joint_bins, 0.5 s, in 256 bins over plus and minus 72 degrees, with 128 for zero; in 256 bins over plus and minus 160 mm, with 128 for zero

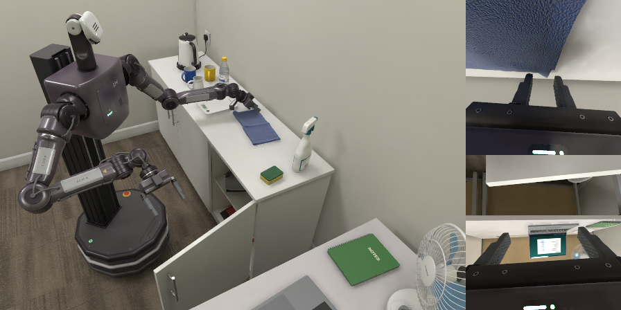R joints 13 60 -38 131 11 -86 72, 508 -289 876, 71 -41 -57, 50 87 0, 110. L joints 24 28 28 60 -13 -45 16, 617 668 757, 61 43 -67, -58 82 0, 34. Torso joints 626. Camera 952 -1010 1802, -21 74 -64, 96 29 2

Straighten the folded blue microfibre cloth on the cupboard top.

128 128 128 128 128 128 128 255 129 126 124 127 132 129 128 20 128
